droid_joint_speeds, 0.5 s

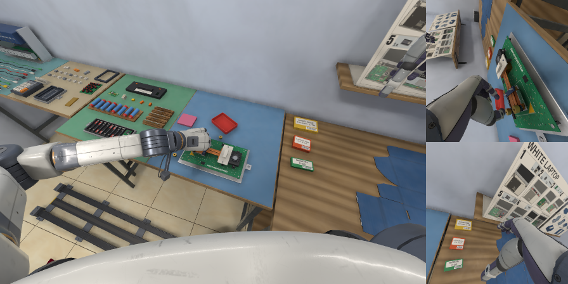R joints 133 83 -98 121 -107 114 -102, 411 -450 366, 0 0 -100, 62 -79 0, 96, tips 15 -12 123, 21 106 124, 4 106 125, -13 107 122, -28 104 102. L joints 66 43 -90 122 33 -38 -16, 491 8 80, 69 -10 -72, 15 99 0, 12, tips 15 -28 124, 15 -66 125, 7 -43 74, -10 -40 66, -22 -39 59. Torso joints 692. Base. Head -5 54. Camera 123 -6 574, 59 -5 -81, -9 -100 0

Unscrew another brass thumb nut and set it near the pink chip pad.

[0.00, 0.00, 0.00, 0.00, 0.00, 0.00, 0.00, 0.00, 0.000, 0.000, 0.000, 0.000, 0.000, 0.000, 0.000, 0.000, 0.000, 0.000, 0.000, 0.000, 0.000, 0.000, 0.000, -0.68, 0.12, 0.26, 0.16, -1.06, -0.05, 0.19, 0.87, 0.000, 0.000, 0.000, 0.000, 0.000, 0.000, 0.000, 0.000, 0.000, 0.000, 0.000, 0.000, 0.000, 0.000, 0.000, 0.001, 0.000, 0.000, 0.000, 0.00, 0.00]
